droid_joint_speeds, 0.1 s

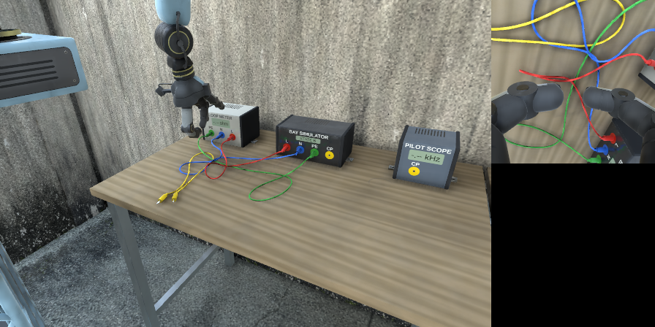R joints -1 47 11 136 23 -16 -45, 525 101 145, 21 6 -98, 85 49 21, 18, tips 0 -22 158, 30 123 159, 0 20 160, -30 125 157. Torso joints 782. Camera 15 -660 489, 60 66 -46, 72 -69 -5

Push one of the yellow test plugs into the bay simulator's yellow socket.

[0.03, 0.18, 0.08, 0.11, 0.57, -0.21, 0.76, 0.88, 0.000, 0.000, 0.000, 0.000, 0.000, 0.000, 0.000, 0.000, 0.000, 0.000, 0.000, 0.000, 0.002]
